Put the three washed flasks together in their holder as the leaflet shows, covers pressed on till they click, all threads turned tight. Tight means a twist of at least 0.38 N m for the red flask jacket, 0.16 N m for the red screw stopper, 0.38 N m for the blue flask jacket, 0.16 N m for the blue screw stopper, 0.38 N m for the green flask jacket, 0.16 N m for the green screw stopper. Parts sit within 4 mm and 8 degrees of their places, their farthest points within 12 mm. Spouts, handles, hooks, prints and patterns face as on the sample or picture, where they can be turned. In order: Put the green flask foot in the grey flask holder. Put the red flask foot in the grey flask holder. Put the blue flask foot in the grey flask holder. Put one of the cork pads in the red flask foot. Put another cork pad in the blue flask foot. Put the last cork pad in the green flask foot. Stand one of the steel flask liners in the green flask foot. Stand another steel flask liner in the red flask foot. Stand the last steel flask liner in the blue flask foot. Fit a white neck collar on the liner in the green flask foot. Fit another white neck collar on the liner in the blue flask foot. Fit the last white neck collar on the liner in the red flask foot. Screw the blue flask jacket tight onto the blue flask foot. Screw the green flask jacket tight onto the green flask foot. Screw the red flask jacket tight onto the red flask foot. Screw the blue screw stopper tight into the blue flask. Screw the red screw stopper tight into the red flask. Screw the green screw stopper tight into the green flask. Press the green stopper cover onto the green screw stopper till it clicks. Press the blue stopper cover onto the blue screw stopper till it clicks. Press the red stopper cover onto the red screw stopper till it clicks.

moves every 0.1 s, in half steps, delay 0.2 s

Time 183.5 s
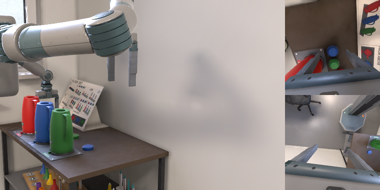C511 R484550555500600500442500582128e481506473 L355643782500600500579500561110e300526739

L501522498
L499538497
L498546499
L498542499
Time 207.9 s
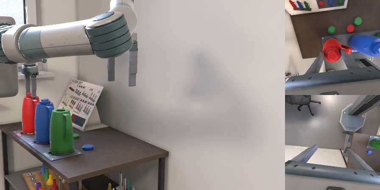C511 R484550555500600500442500582128e481507474 L341602750500600500570500429073e262520721

Re503500503 L498498499500384500500e502504501
Re499490502 L498498499500374500500
L500498500502370501500
L499498497500370500500
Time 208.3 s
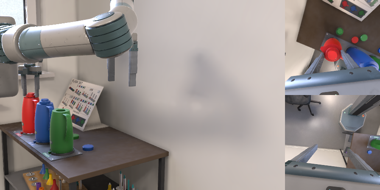C511 R484550555500600500442500582128e481506474 L341602750500600499599500486073e262520721

L499498497500370500500
L499498497500370500500e504504499
L499498497500370500500
L498498499500370500500
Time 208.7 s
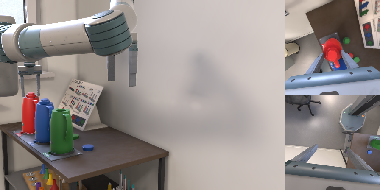C511 R484550555500600500442500582128e481505473 L341602750500600500580500560073e262520721

L498498499500370500500
L498498499500370500500
L499498497500372500500
L501498498500372500500e504502501
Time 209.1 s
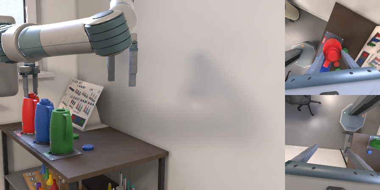C511 R484550555500600500442500582128e481505473 L341602750500600500514500599073e262520721

L499498497500378500500
L499498497500414500500
L499498497500456500500
L499498497500486500500
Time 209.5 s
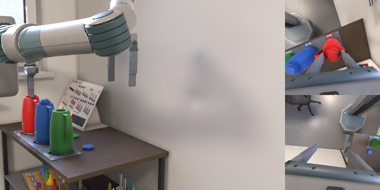C511 R484550555500600500442500582128e481506473 L341602750500600500446500584073e262520721

hold
hold
L498498499500500500460
L498498499500500500460
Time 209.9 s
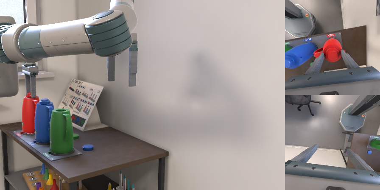C511 R484550555500600500442500582128e481506473 L341602750500600500441500580073e262520721

L498498499500500500460
L501498498500500500490
L501498498500508500490
L501500498500546500490
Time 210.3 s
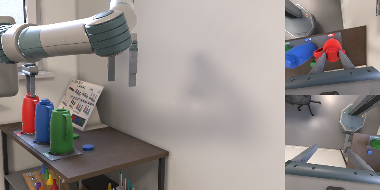C511 R484550555500600500442500582128e481506473 L341602750500600500440500580056e262520721

L499500497500590500500
L499500497500622500500
Re502500501 L499500497500632500500e502504501
L499502497500634500500
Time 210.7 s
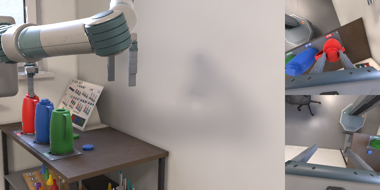C511 R484550555500600500442500582128e481506473 L341602750500600500479500598056e262520721

L499502497500636500500
L499502497500636500500
L499502497500636500500
L499502497500636500500
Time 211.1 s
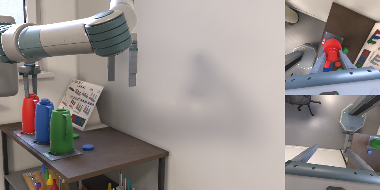C511 R484550555500600500442500582128e481506473 L341603750500600500557500582056e262520721

L499502497500636500500e504502499
L499502497500636500500
L499502497500632500500
L499504497500620500500
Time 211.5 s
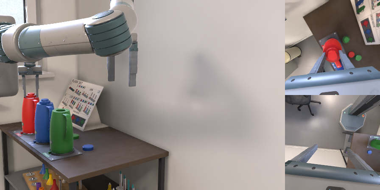C511 R484550555500600500442500582128e481506473 L341603750500600500599500514056e262520721

L499502497500604500500
L497502497500584500500
L497502497500566500500
L497502497500542500500
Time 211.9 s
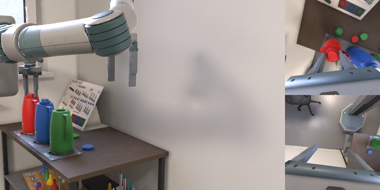C511 R484550555500600500442500582128e481506473 L341603750500600500588500452056e262520722

hold
L499502497500514500500
hold
hold
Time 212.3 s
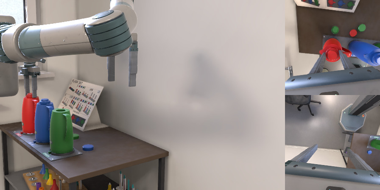C511 R484550555500600500442500582128e481506473 L341603750500600500579500439056e262519722

L499502497500506500517
hold
hold
hold
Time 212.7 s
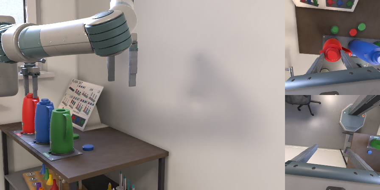C511 R484550555500600500442500582128e481506473 L341604750500600500577500437073e262519722

L498488499
L498470499e498506495
L509452505500498500500
L526442516500494500500
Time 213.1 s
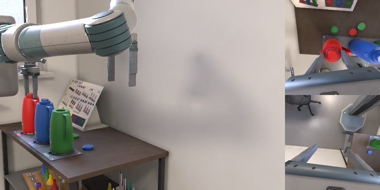C511 R484550555500600500442500582128e481505473 L341602750500600500577500436073e262520721

L552458534500488500500
L579494552500482500500
L591536561500478500500
L589568560500474500500
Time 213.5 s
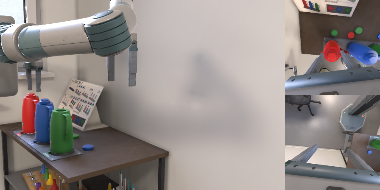C511 R484550555500600500442500582128e481506473 L348595755500600500581500441073e269518726

L573592550502474501500
L555612537503472499500e591506542
L538624525503472499500e582510532
L520632514503474499500e570522524
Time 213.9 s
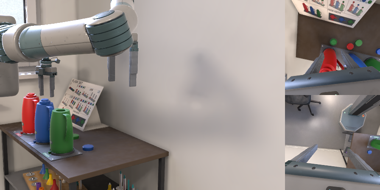C511 R484551555500600500442500582128e481506473 L363610765499600499589500454073e287517735

L511628506503476499500e560534518
L502620501501480498500e550536514
L498600499501484498500
L496576499501488498500
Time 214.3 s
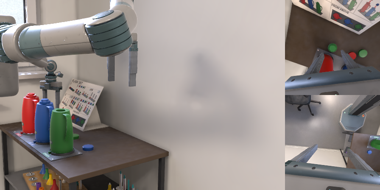C511 R484550555500600500442500582128e481505473 L366632766499600499595500468073e298521739

L498548499
L499524497
hold
hold
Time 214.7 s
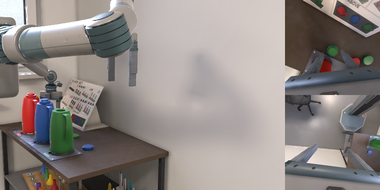C511 R484550555500600500442500582128e481506473 L366643767500600499596500473073e302525740

hold
L498508499
L498522499502500501500
L498538499
L499546497
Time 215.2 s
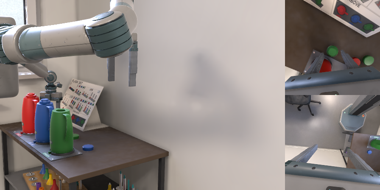C511 R484550555500600500442500582128e481506473 L366644767500600500596500473073e303526740

L501542498
L499530497
L498516499
hold
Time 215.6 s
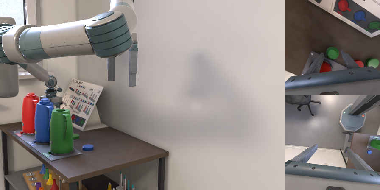C511 R484550555500600500442500582128e481506473 L366652767500600500596500473073e306529741

hold
L501498498
hold
hold
hold
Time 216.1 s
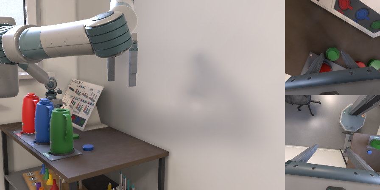C511 R484550555500600500442500582128e481506473 L366653767500600500596500473073e307530741

L499498497500500500460
L498498499500500500460
L498498499500500500460
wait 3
L499498497500500500490
L499498497500500500490
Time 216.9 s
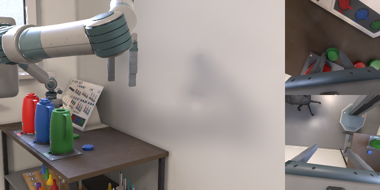C511 R484550555500600500442500582128e481506473 L366653767500600500596500473056e307530741

L499488497500498500490
L499472497500496500500
L500446500500486500500
L498420499500472500500
L498396499500458500500e462460494
